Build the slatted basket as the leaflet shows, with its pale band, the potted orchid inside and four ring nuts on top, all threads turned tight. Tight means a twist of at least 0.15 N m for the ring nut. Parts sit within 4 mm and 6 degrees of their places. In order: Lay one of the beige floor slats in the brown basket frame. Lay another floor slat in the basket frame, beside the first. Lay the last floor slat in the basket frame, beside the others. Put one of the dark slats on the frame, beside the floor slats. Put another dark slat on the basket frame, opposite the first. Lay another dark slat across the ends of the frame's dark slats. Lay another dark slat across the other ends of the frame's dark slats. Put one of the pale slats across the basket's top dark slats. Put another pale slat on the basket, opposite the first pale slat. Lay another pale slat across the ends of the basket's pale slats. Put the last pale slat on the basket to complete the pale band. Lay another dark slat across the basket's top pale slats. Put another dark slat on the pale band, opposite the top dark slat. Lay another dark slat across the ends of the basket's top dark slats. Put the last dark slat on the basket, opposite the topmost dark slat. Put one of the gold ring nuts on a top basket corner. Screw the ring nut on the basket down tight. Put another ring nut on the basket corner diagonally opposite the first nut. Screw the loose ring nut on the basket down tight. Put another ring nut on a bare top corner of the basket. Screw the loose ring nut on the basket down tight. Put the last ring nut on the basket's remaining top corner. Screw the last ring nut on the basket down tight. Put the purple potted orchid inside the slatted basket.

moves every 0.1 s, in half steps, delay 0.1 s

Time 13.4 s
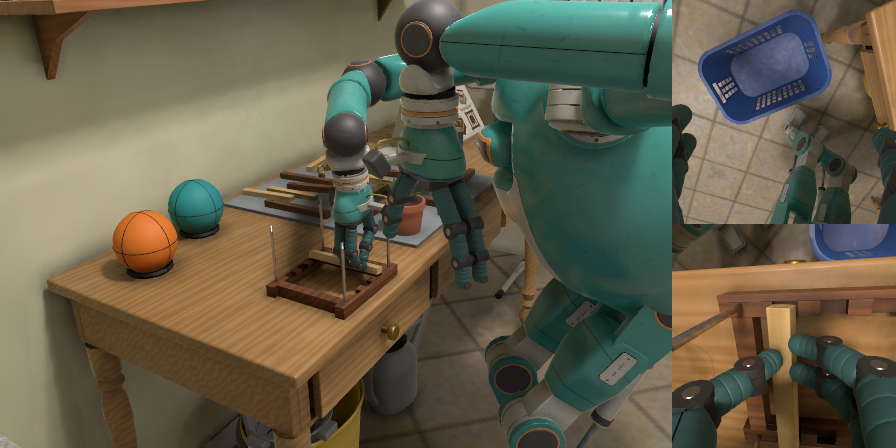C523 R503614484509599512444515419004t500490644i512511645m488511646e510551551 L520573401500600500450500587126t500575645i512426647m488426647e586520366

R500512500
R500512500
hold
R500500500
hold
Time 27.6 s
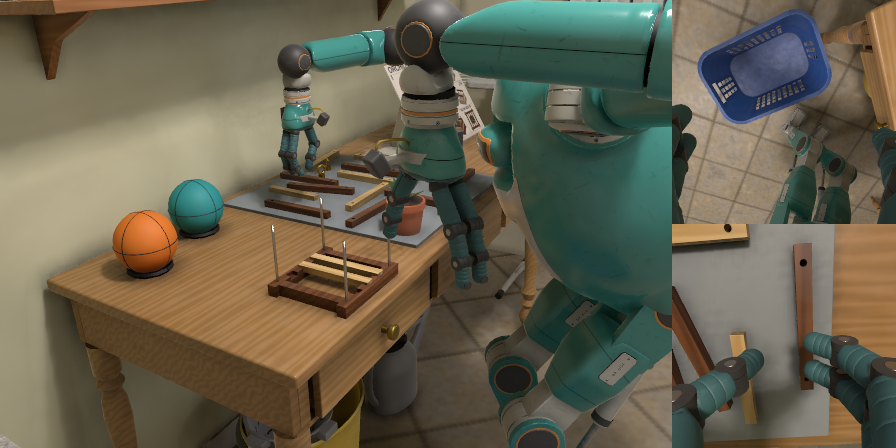C523 R474598576500600499442499418029t500476645i512522647m488522647e533540619 L520573401500600500450500587126t500575645i512426647m488426647e586520366

R482532583
R487530563502500500500
R491526539
R496520520
R499512506
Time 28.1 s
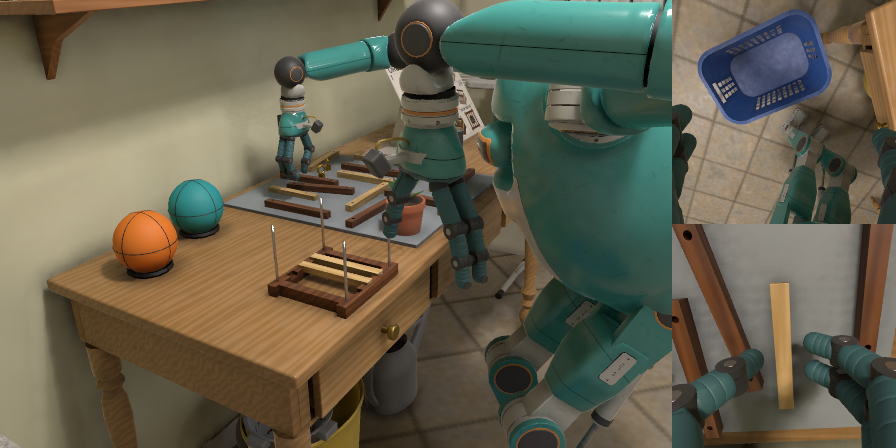C523 R470606593500600500442500418029t500476645i512522647m488522647e538543624 L520573401500600500450500587126t500575645i512426647m488426647e586520366

hold
hold
hold
R500512500
R500526502
R500538502e498510498
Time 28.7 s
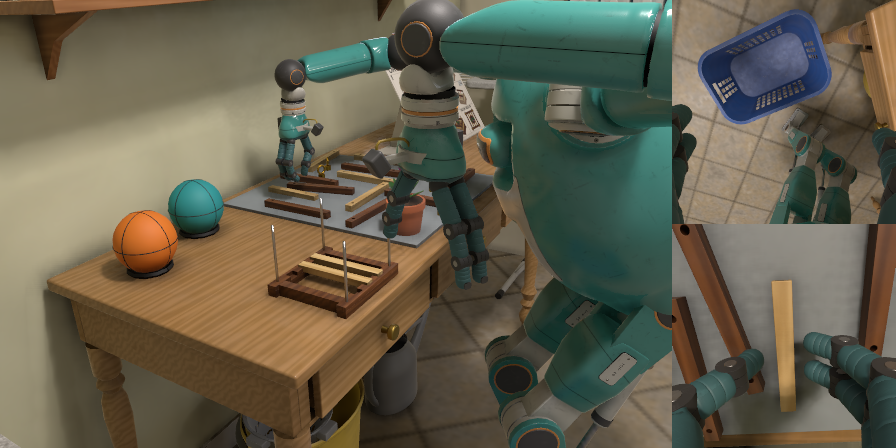C523 R470608594500600500442500418029t500476645i512522647m488522647e538544624 L520573401500600500450500587126t500575645i512426647m488426647e586520366

R500542500
R500536500
R502528500t500504500i500495500m500496500
R500516500t500505500m500495500
R500508500t500505500i500495500m500495500
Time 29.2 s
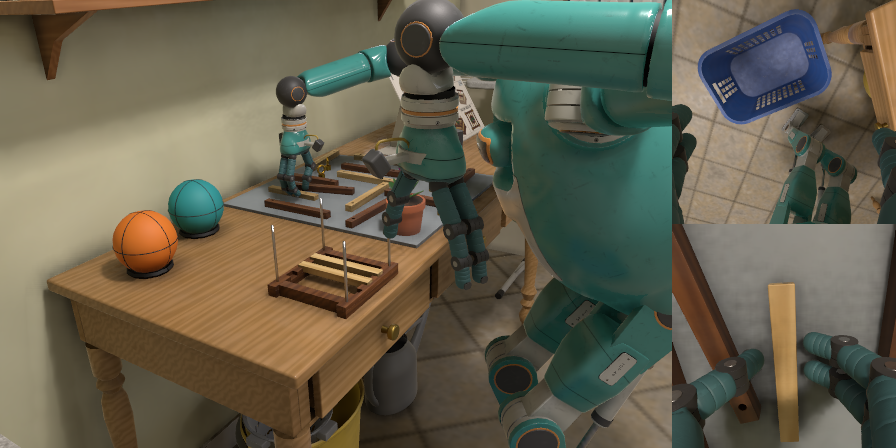C523 R470618594500600500442500418027t500477645i512521647m488522647e538548623 L520573401500600500450500587126t500575645i512426647m488426647e586520366

Rt500505500i500495500m500495500
Rt500505500i500495500m500495500
Rt500505500i500494500m500495500
Rt500503499i500497499m500498499
Rt500508496i500494497m500494497
